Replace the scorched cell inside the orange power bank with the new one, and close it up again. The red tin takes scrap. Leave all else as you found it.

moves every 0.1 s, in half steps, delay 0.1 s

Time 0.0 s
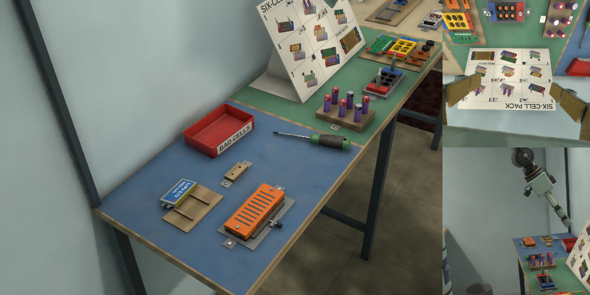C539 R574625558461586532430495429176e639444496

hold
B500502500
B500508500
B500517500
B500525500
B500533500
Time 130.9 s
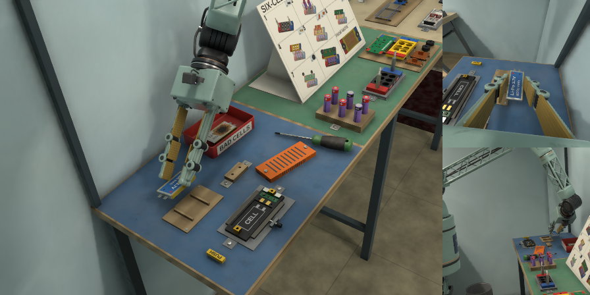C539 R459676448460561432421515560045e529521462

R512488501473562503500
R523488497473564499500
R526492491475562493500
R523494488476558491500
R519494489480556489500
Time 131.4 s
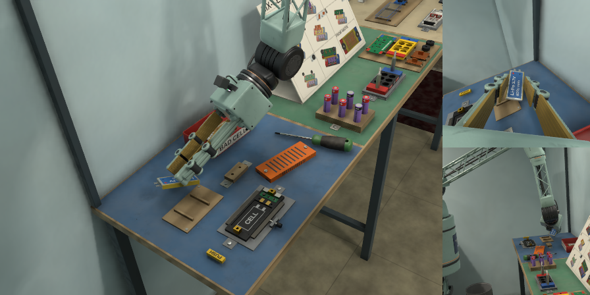C539 R464674447426549454467533589045e539516467

R516496491485552487500
R515498489491548484500
R516498486494544481500
R515496485497544479500
R517494484502542479500
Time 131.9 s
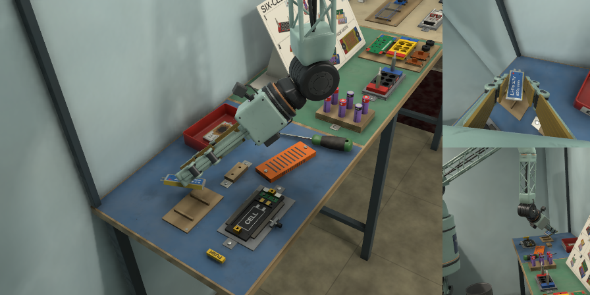C539 R469673444419558487515542590045e535506458

R516494482506538480500
R518496481508534479500
R519496479510534478500
R522496480514532478500
R521496478516532477500
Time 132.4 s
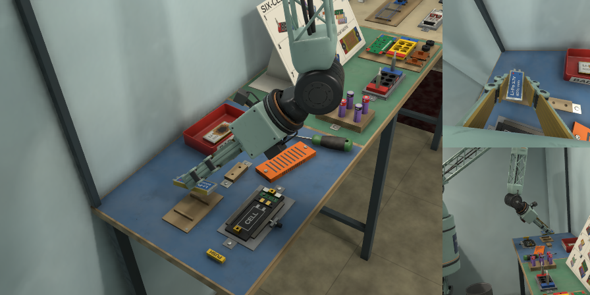C539 R475672439431571516550529582045e521495435

R519496479517530479500
R519496479517530479500
R521496478518530481500
R519496479520530480500
R517498479521530482500
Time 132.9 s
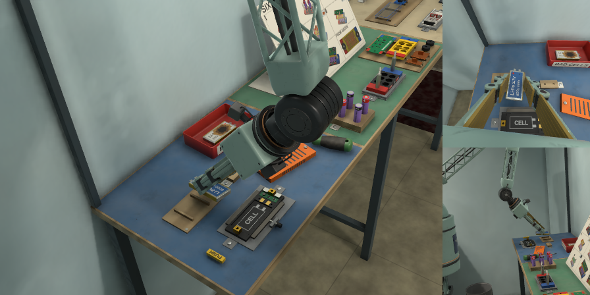C539 R482671434451576542572509568045e506490406

R515500480520532485500
R513500481519534487500
R511500480519534489500
R507500482518536492500
R506502484517540495500
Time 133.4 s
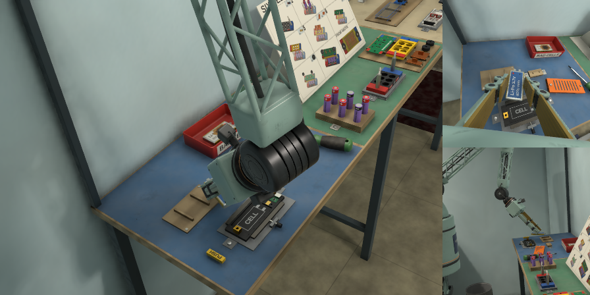C539 R487671429475572565590491544045e493493378

R507502486514542498500
R505504487512544501500
R507504486509548505500
R511506484507550506500
R520510480502554505500
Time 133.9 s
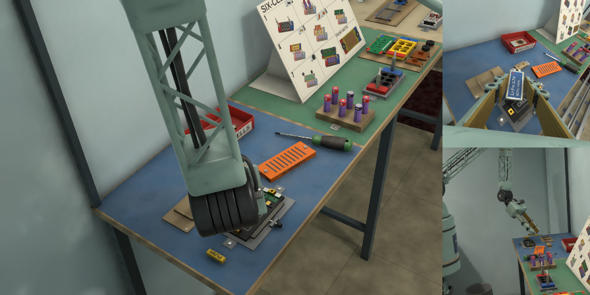C539 R491672426505565576600490501045e487499362

R530514478499556507500
R529518481496560511500
R522522486495562513500
R511520491492558512500
R505516496492546512500
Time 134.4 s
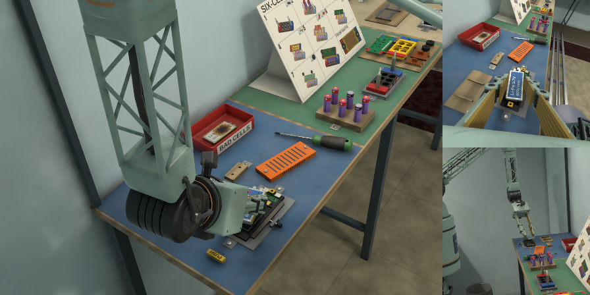C539 R499677421538569562586498449045e485502366

R498510501495526509500
hold
hold
hold
R498500501501500502500
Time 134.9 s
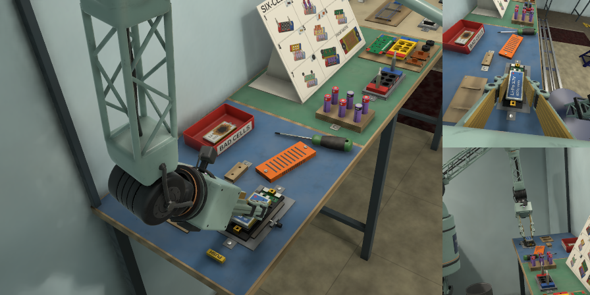C539 R499678421542571556580500440045e486502370

hold
R500506500
R500518500
R501524502
R499524503
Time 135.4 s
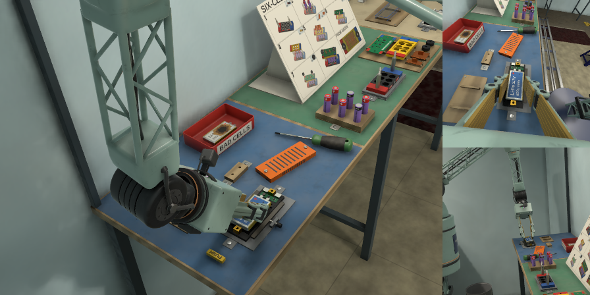C539 R499681421543571556579500439045e484505371

R498516501
hold
hold
R500504500498500501511
hold
hold
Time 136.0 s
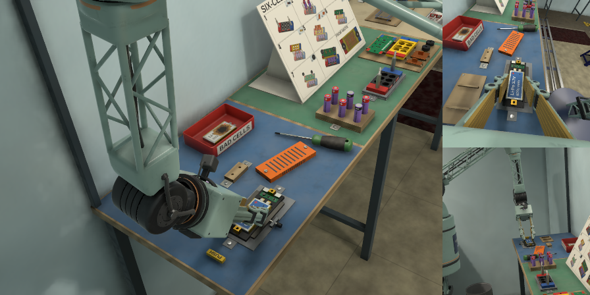C539 R499683422543571556579500439045e483506371

hold
hold
hold
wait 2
R498484501500496500500
R494470501501486497500
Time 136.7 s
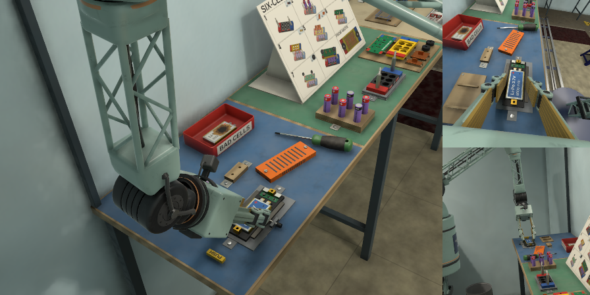C539 R499683422542572555580500440056e484505371

R486474504500464491500
R477486508500442485500
R474490511501434482500
R474490511500432485500
R473492512496434486500
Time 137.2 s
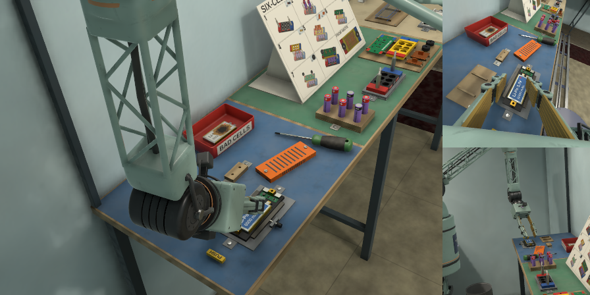C539 R494678424523569569597490479056e485502364

R473490512495438489500
R474490511493442490500
R475492509492446492500
R477492508490448493500
R480492504488450497500
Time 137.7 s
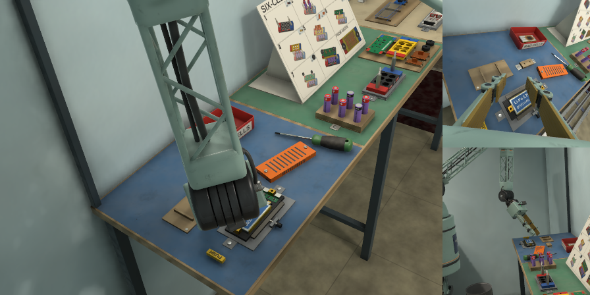C539 R487675426491572569592480533056e490496371

R483492501486452498500
R484494498487454499500
R488498497485456500500
R490498493484456503500
R494498492482456504500
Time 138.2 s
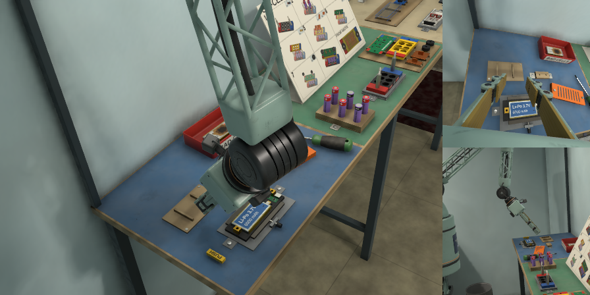C539 R482674426467580551569483571056e500489389

R495500489482458504500
R497500488483458505500
R498500486484458507500
R501504482482458508500
R503504477483456510500
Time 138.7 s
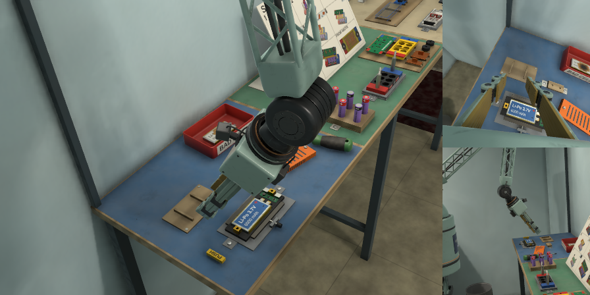C539 R481674422450583524537495593056e511486411

R503504477483456510500
R502504475483456512500
R504504474486454513500
R505506476486452513500
R503506477487450515500
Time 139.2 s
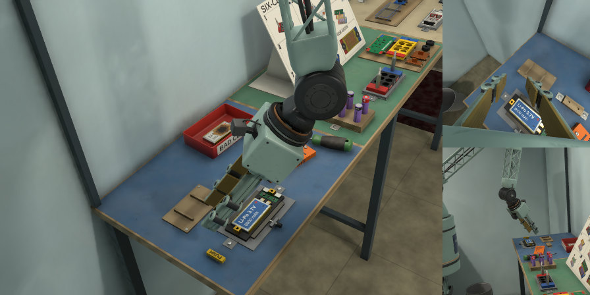C539 R482675414440580493498507600056e522491431

R503506477489448516500
R502504475493446514500
R502506475496444515500
R502506475498440516500
R502506475503438516500
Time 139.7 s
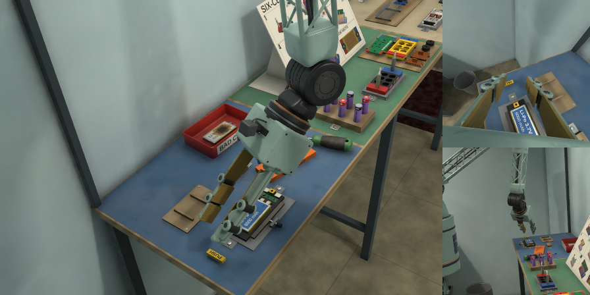C539 R483676406443572460450509586056e528498445

R501504478504444514500
R499504483505456511500
R500502491502474505500
hold
R500500500
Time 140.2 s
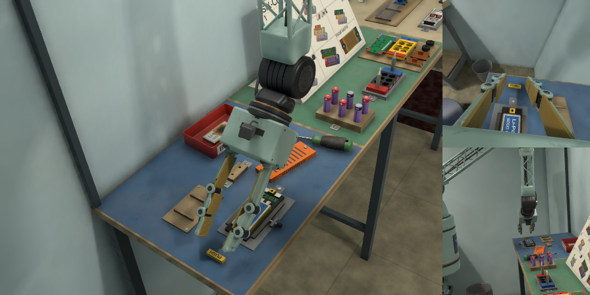C539 R484677402456568442420500560056e526501446

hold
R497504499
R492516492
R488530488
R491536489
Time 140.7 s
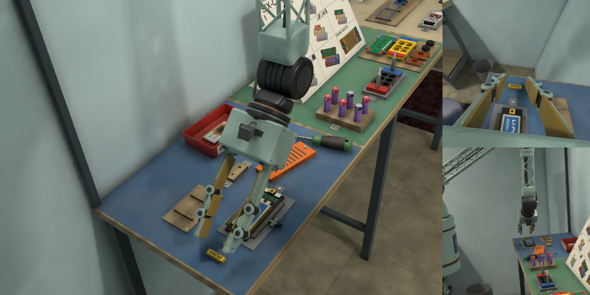C539 R483679401456568442420500561056e523504446

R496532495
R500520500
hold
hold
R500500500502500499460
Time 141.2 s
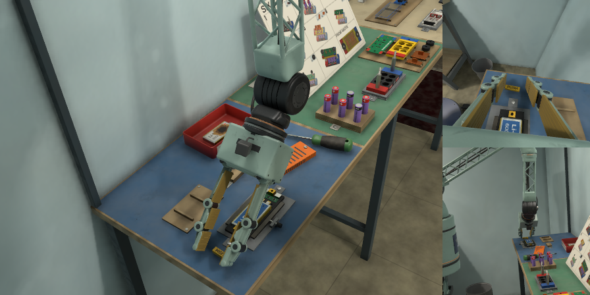C539 R482685400456568442420500561056e521509447

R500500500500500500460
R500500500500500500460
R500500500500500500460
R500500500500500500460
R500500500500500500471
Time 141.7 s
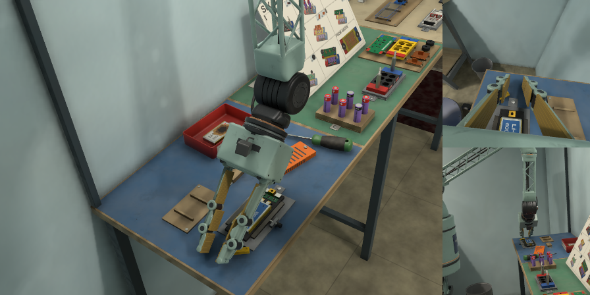C539 R482685399456568442420500561022e521509447

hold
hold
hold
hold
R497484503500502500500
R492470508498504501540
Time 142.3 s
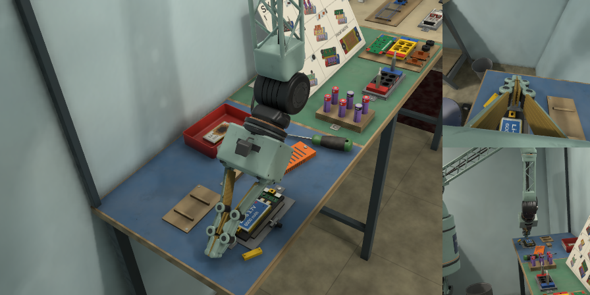C539 R482685400456568442421500561000e521508447

R491474509494516501540
R489492509487528499540
R488500512482534499540
R485498515482536499540
R481496517485536500500
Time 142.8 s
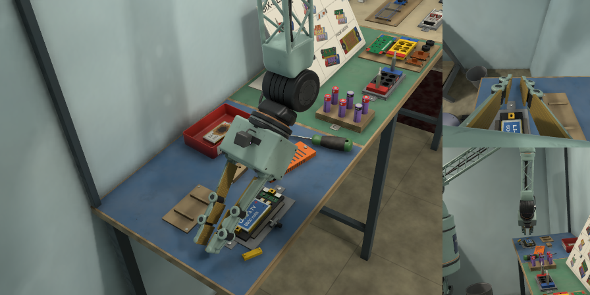C539 R479680402445564446435508576038e524509450

R479496518486536502500
R479498518487538501500
R478498520487538501500
R478496519489538500500
R476496519490538502500
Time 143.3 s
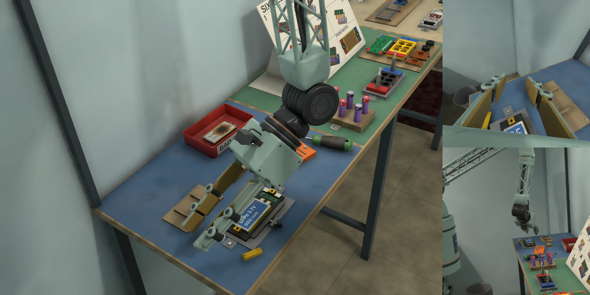C539 R473679407429558460465519592056e522513452

R474494516493540503500
R471494519495540502500
R469494518499540503500
R468494521503540503500
R465494520509540505500
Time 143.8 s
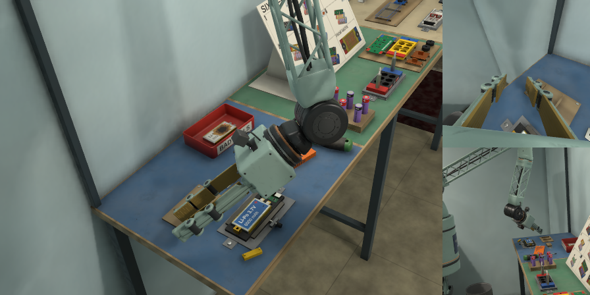C539 R465678413418555485499524597056e512516443

R462494519511540506500
R464494518516538506500
R468492516521538508500
R474494511526536508500
R480498504527536508500
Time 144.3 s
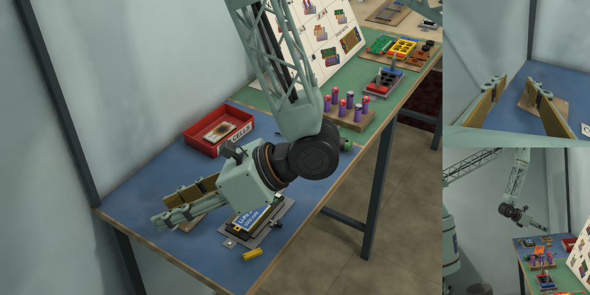C539 R457676418416551519529513595056e492522419

R493498499525536507500
R505498491522536506500
R523500483517538503500
R543504472513540499500
R558506463511540500500
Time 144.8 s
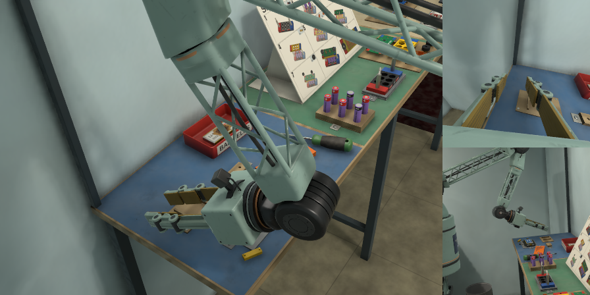C539 R459676417424543549555500584056e474533384

R569508459511538500500
R575510456513536501500
R573508457516534502500
R573512457518534505500
R576512455519532509500
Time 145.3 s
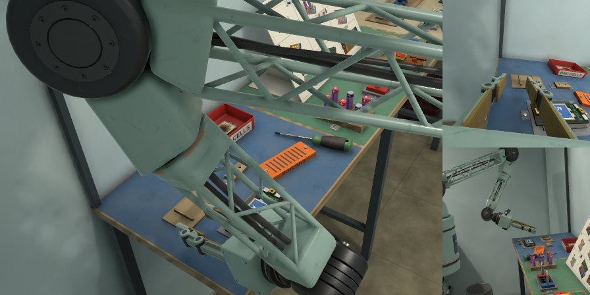C539 R478677407441536572576495565056e465549341

R576514453524530514500
R576514455525530517500
R573514457524528520500
R561512464520522520500
R541510475513516514500
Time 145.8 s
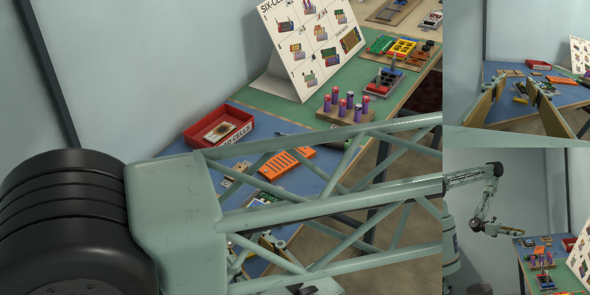C539 R498680396455513588589498546056e468577298

R521508488505510507500
R505504496501506502500
hold
hold
R500502500
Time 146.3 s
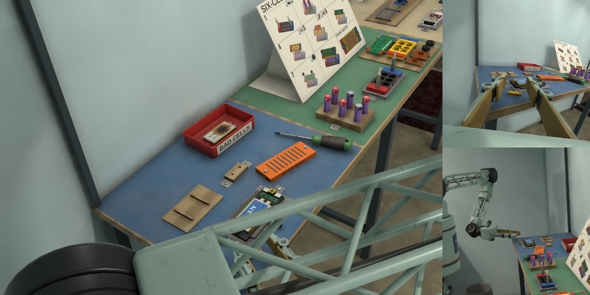C539 R502681393460507591591500540056e469580293

hold
R501502502
hold
R498502501
hold
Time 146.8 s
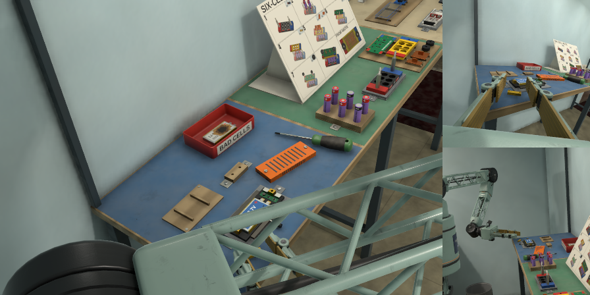C539 R502681394460507591592500540056e469580294

hold
R500516504
R497530508
R497534508
R500528504
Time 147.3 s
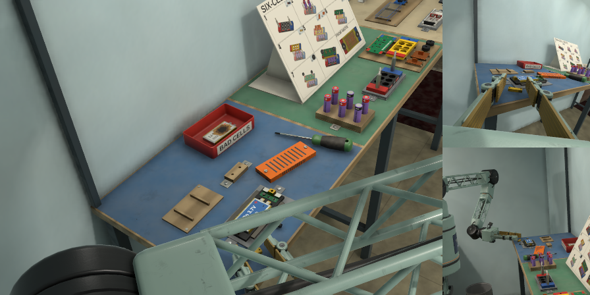C539 R501686395460507591592500540056e468585296

R500516500500500500500
R500504500
hold
R500500500499500498488
hold
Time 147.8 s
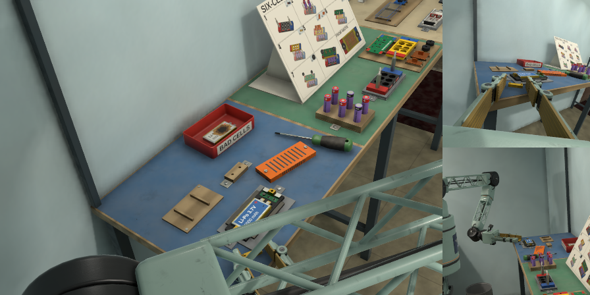C539 R501688395460507592592500540056e468588296

hold
hold
R500500500498500501490
hold
R500500500500500500500
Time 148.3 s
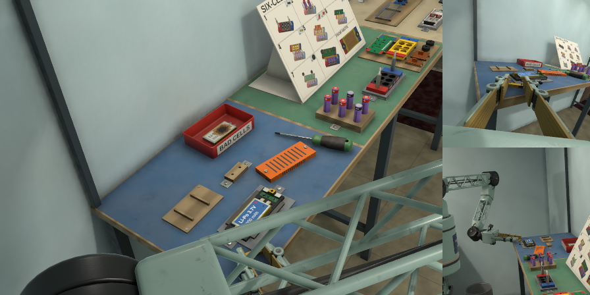C539 R501688395460508591592500540040e468587296

hold
hold
R500500500500500500490
hold
hold
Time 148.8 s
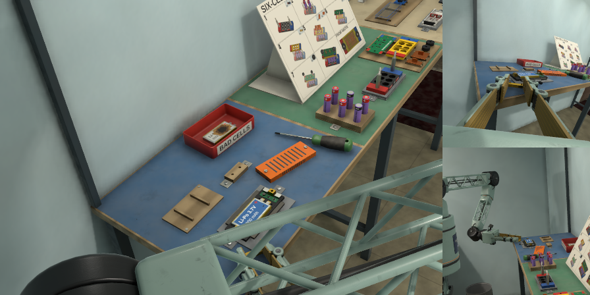C539 R501688395460507592592500540039e468587296

hold
hold
hold
R500498500
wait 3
R500490500
R500480500
R500474500
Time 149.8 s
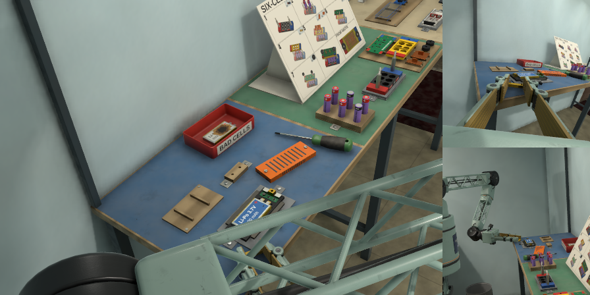C539 R501687395460507591592500540039e468585296

R500476500
R500486500
hold
R500500500
hold
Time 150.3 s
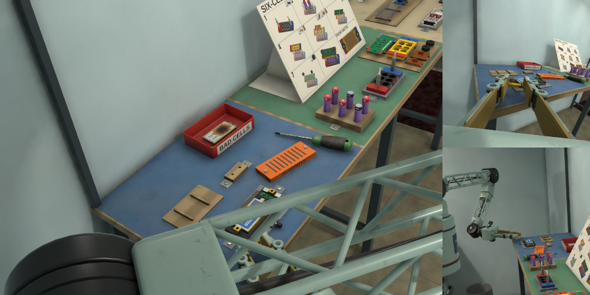C539 R501683395460507592592500540039e468581296

R498498501
R491488509497498497500
R478476519492498492500
R459478536484494488500
R443486549478492486500
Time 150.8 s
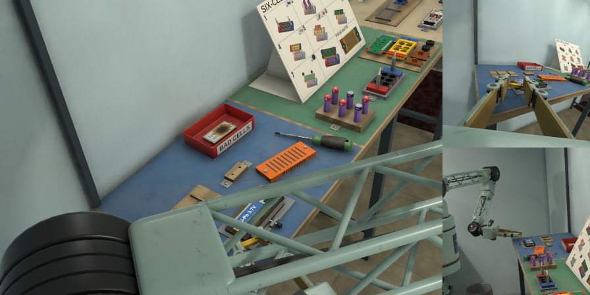C539 R498680398460512591591498541039e466569306

R433492560477488488500
R429492562478486490500
R426494565480484494500
R424494566482482495500
R425494568485478496500
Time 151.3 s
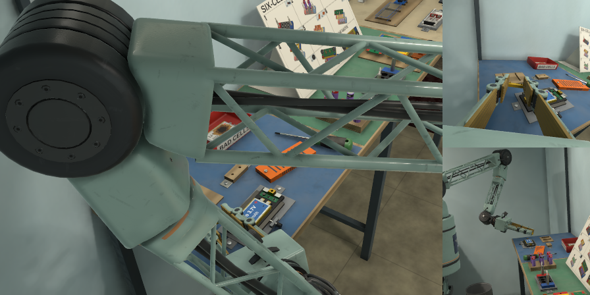C539 R479677414455532583587497549039e466542346

R431494567485474496500
R446494565486472493500
R475496561484474489500
R502496554480474485500
R523498542476476480500
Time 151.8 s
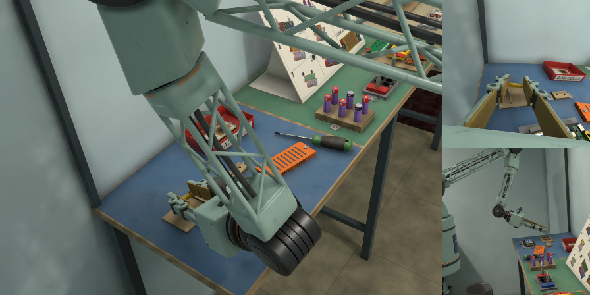C539 R466676431444546569577497564039e478524385

R543498533472480475500
R561500525471480474500
R578500523472480471500
R588500522474478470500
R592502521474476472500
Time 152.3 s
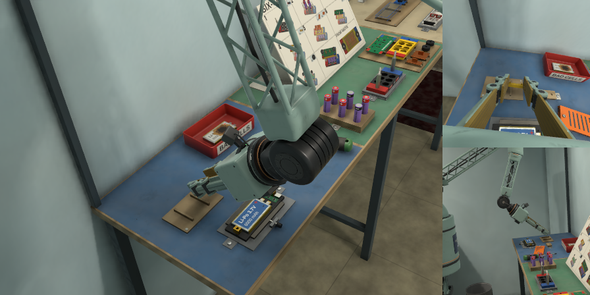C539 R480676439447570547563496577039e504499415

R591502519477474473500
R590502519480472474500
R589502518483470472500
R586504517486470473500
R581504515489470474500
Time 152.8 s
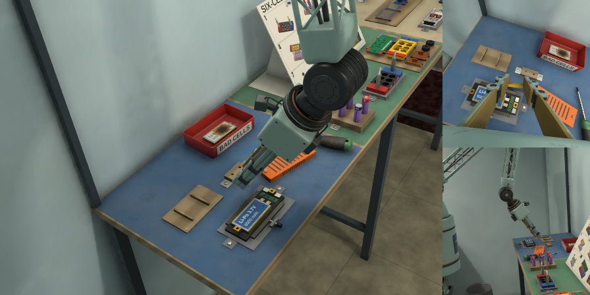C539 R504676444456587523541496591039e533484436

R578504514491468475500
R574502513493468475500
R571504512495470474500
R567506512496476471500
R559510511495482469500
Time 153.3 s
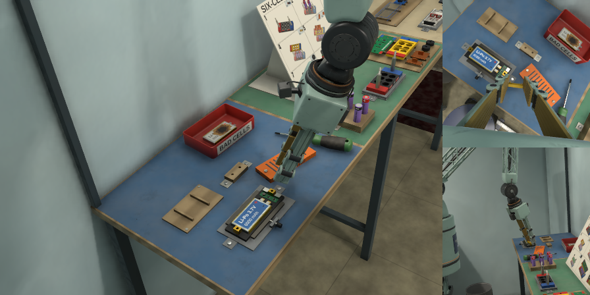C539 R524677447471596507512497599039e549477442

R550526509493490468500
R537540510494496472500
R518544507496498482500
R503532503500500491500
R498516501
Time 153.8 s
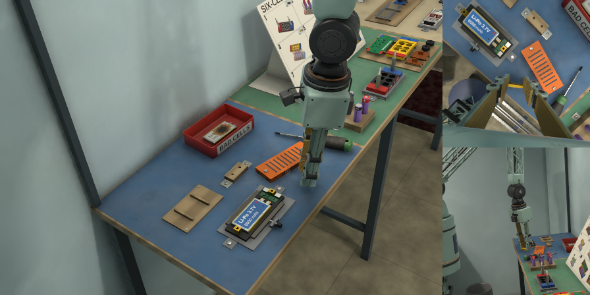C539 R534685449491600500504500600039e545483446

hold
hold
hold
R500502500500500500514
hold
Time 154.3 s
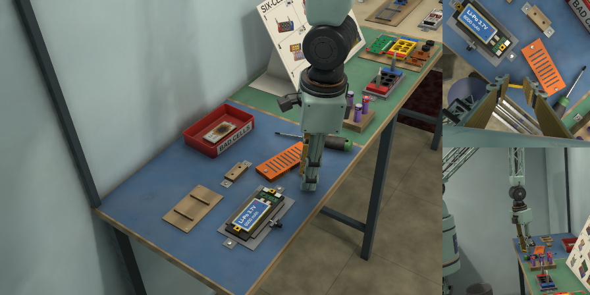C539 R534686450492600501505499600039e544484445

hold
hold
R500500500
hold
hold
hold
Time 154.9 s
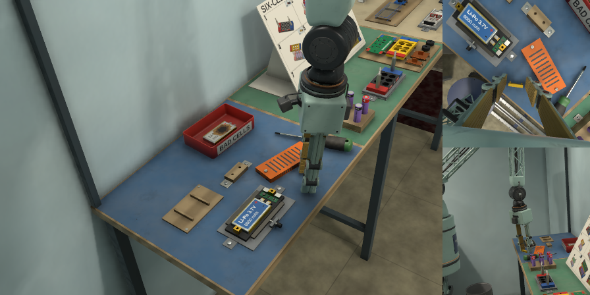C539 R534686450492600501505499600054e544484445

R500484500
R500468500499500503503
R501470502501506513500
R501486506503510521500
R500494511501508528500
R500490509501500532500
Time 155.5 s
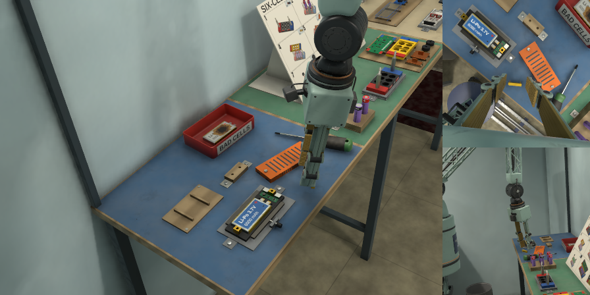C539 R534681451482598503510499600057e552480447

R501490508503492536500
R502492505503488536500
R502494505503486536500
R503496503502486539500
R507498501500488539500
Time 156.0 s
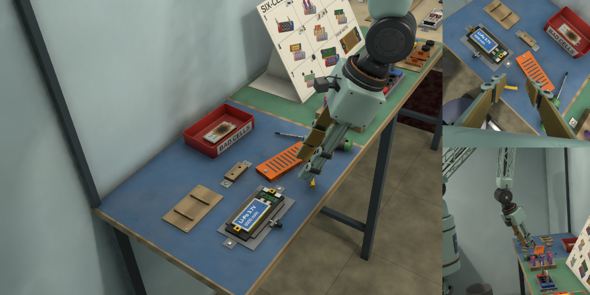C539 R534678453453588503502497600057e570488465

R510498502498492540500
R511500500497494543500
R513502499497496543500
R514502498497500543500
R515504495497500543500
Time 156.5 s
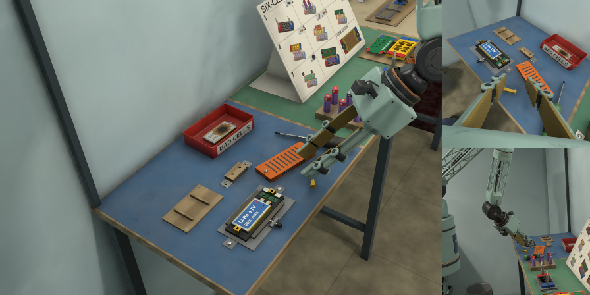C539 R537678453426567500497497600057e594511488

R515506494496502541500
R515508494496504541500
R516508491497504543500
R516510493499506542500
R516510491498506540500
